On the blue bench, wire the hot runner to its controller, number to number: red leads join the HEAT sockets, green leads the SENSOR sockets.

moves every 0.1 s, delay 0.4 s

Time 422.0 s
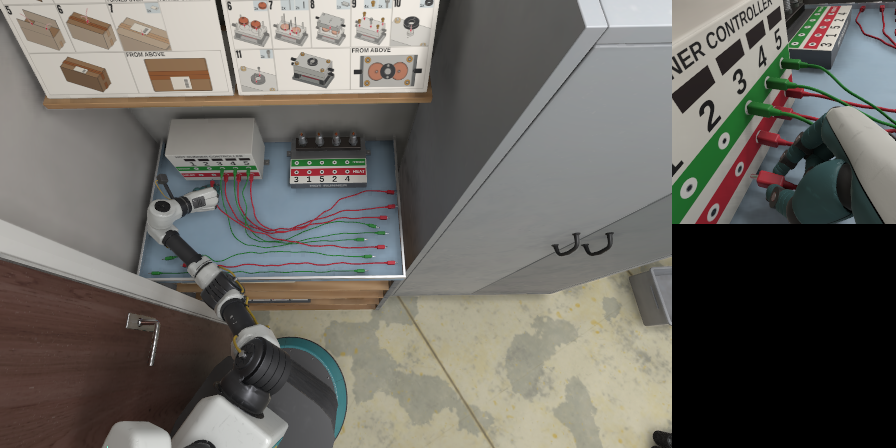C570 R387787388494572569600499509001t515536623i517557625m507545563r490543556l478542550e414765291

R500498504
R501497505
R500497504
R500498503
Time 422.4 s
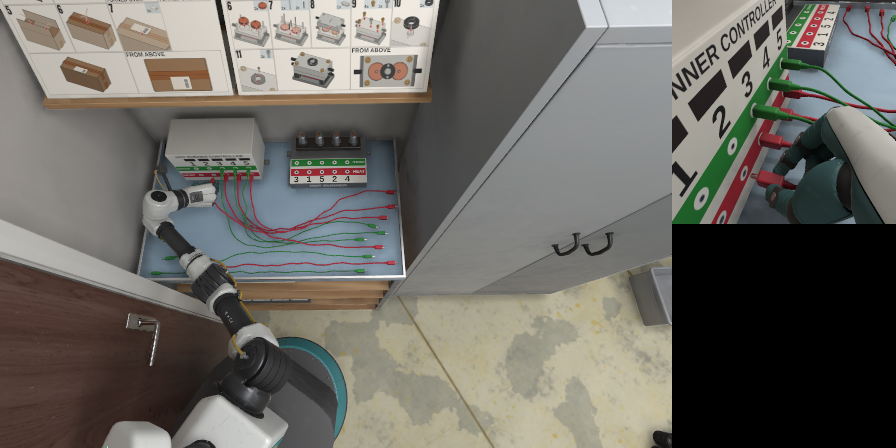C570 R387787390499577563600500501001t516536623i517557625m507545563r490543556l478542550e410757295

Rt507525489
hold
hold
R500498501
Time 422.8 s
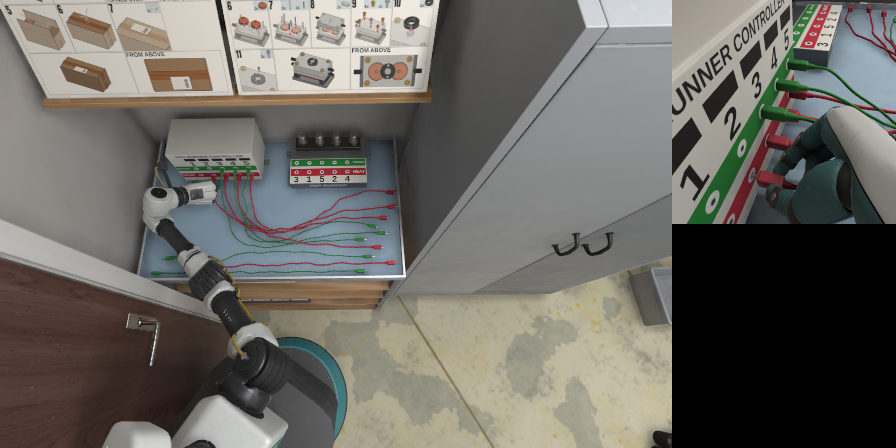C570 R387787392499578563600500501001t515536623i517557625m507545563r490543556l478542550e408754297

R500498502t508530486i506471485
R500498503t508531485i506470484
R500498503
R500498504
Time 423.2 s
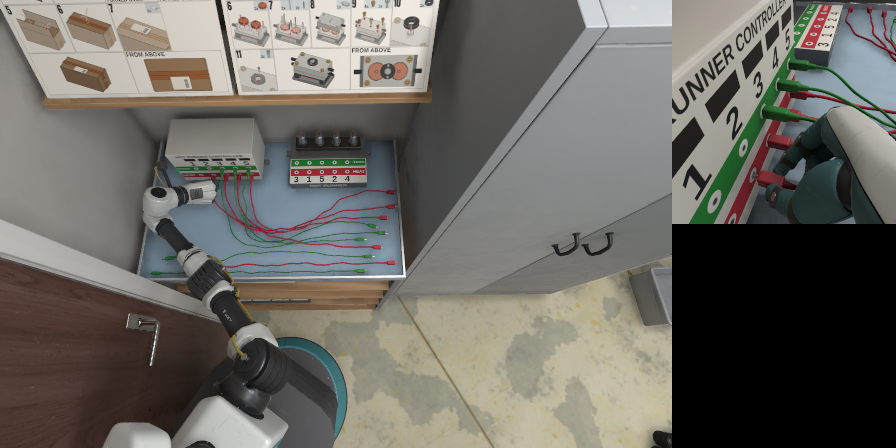C570 R387787393499578563600500501001t516536623i517557625m507545563r490543556l478542550e408753297

R500498505
R500498506
R500498506
R499498507
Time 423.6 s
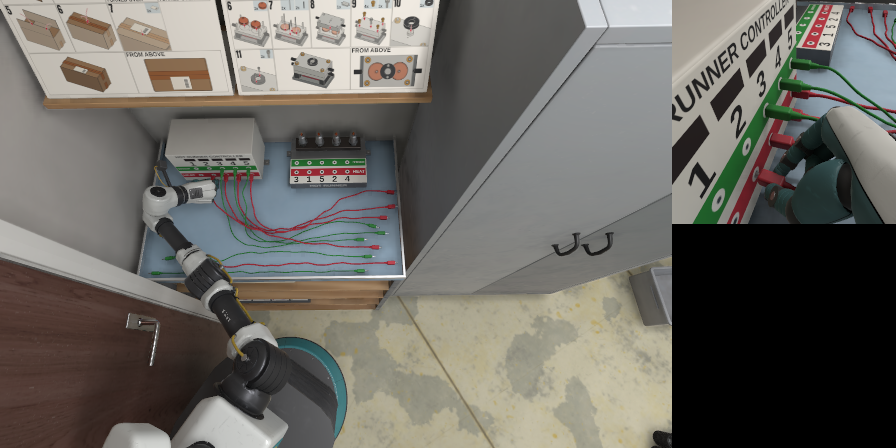C570 R387787393499578563600500501001t517536623i516557625m507545563r490543556l478542550e407751298

R499499507
R499498506
Rt504530486i507468483
hold
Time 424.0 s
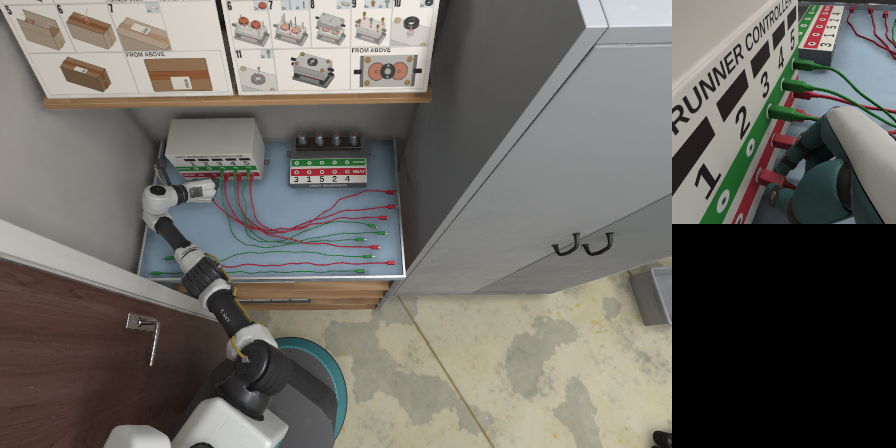C570 R387787394500578563600500501000t516536623i516558625m507545563r490543556l478542550e406748298

hold
hold
R500498500t504521491i505476489
R501498497t501506498i501492498
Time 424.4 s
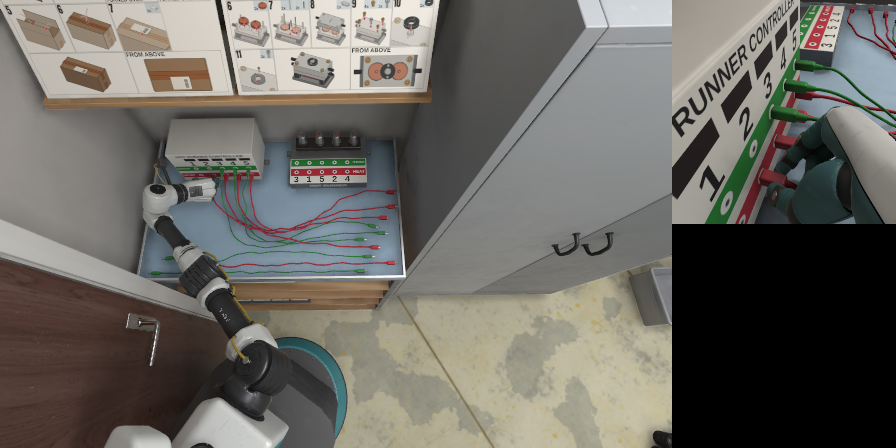C570 R387787395500578563600500500000t514537623i516559625m507545563r490543556l478542550e405746299

R501497496500500500500t500499500i500501500
R500495496t500497500i500503500
R500491493t500496500i500505500
R500486489500499500500
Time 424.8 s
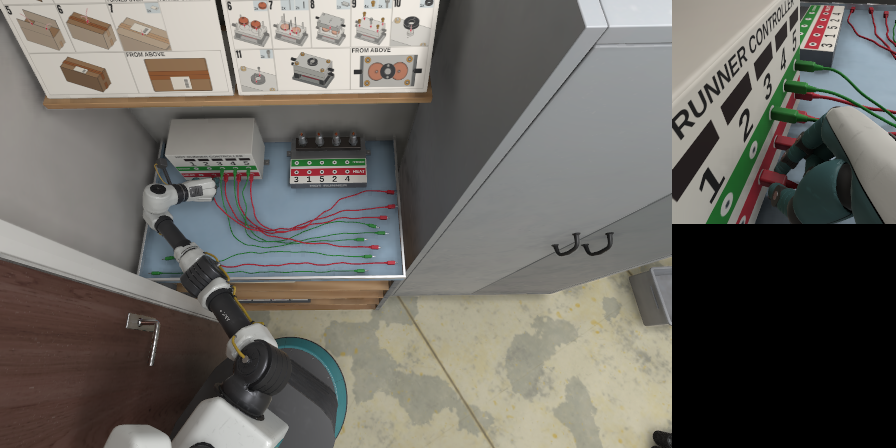C570 R387787395499578563600500501000t514537623i516559625m507545563r490543556l478542550e406747299

R497483480500497500500
R495483473500493501500t500498501m500498503r500498504l500499503
R495487469501487501500t501497501m500499504r500499503
R496490470501482501500m499500506r500498507l501498506
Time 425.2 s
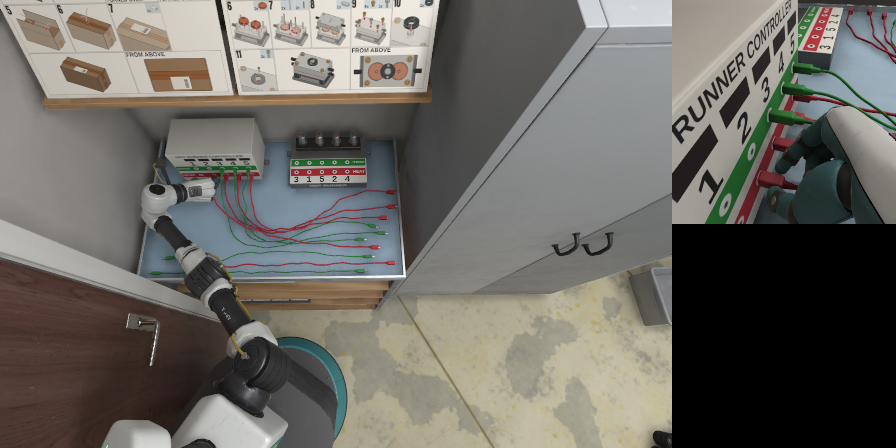C570 R387785393500578563600500501006t514533623i516563626m507545563r490543556l478542550e407750298

R495493469501477501500m499500504r500499504l501499503
R494494468501473501500m500498505
R493496466501470501500m500498504r500500502l500500502
R493496466501469502500m500500505
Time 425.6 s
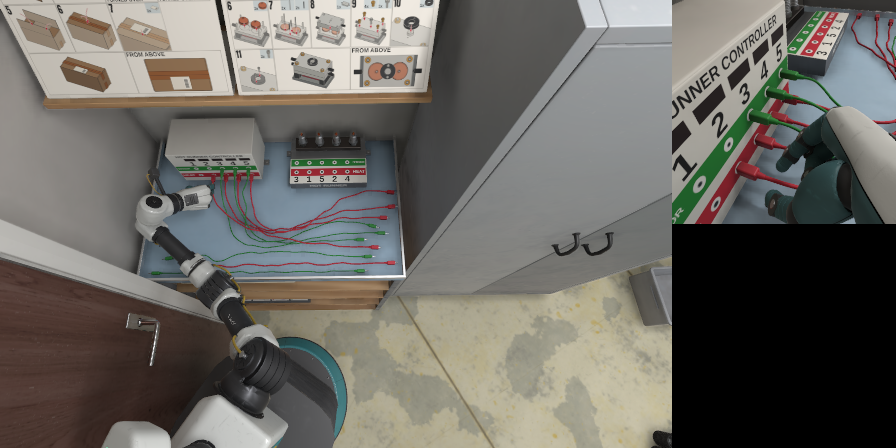C570 R385780383491578562599501514009t514530624i516565626m507544566r490542559l478540553e412763292

R493498466501469502500m500500502r500500502
R493499467502468502500m500501502r500500502l500500502
R492500468501468502500
R492500469501468502500r500499501
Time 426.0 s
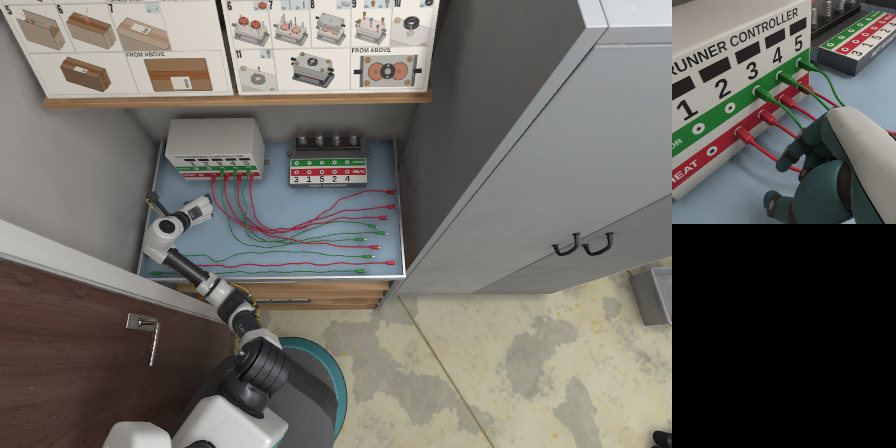C570 R381778370467577554587502550009t515530624i516565626m506542572r490541563l478539557e423778281

R492501469501468502500r500499501l501500501
R492503470501468502500
R491503470501468501500
R490504471501469501500
